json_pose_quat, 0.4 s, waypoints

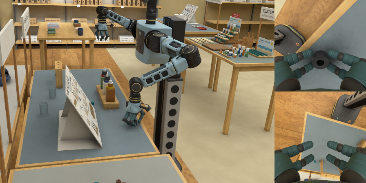R 294 -404 249, 0 0 -100, -26 96 0, 28, tips 19 -22 109, 19 22 109, -19 22 109, -19 -22 109. L 258 484 -3, 0 0 -100, 71 71 0, 30, tips 19 23 109, 19 -23 109, -19 -23 109, -19 23 109. Base. Camera 635 1873 728, -25 -90 -35, -97 25 5
{"right": {"position": [0.294, -0.404, 0.249], "rotation": [0.000, -0.133, 0.991, 0.001], "gripper": 0.028, "thumb": [0.019, -0.022, 0.109], "index": [0.019, 0.022, 0.109], "middle": [-0.019, 0.022, 0.109], "ring": [-0.019, -0.022, 0.109]}, "left": {"position": [0.258, 0.484, -0.003], "rotation": [0.001, -0.383, -0.924, 0.000], "gripper": 0.030, "thumb": [0.019, 0.023, 0.109], "index": [0.019, -0.023, 0.109], "middle": [-0.019, -0.023, 0.109], "ring": [-0.019, 0.023, 0.109]}, "base": [0.000, 0.000, 0.000]}

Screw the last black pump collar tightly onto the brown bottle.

{"left": {"rotation": [0.000, -0.384, -0.923, 0.000], "gripper": 0.018, "thumb": [0.019, 0.016, 0.109], "index": [0.019, -0.016, 0.109], "middle": [-0.019, -0.016, 0.109], "ring": [-0.019, 0.016, 0.109]}}
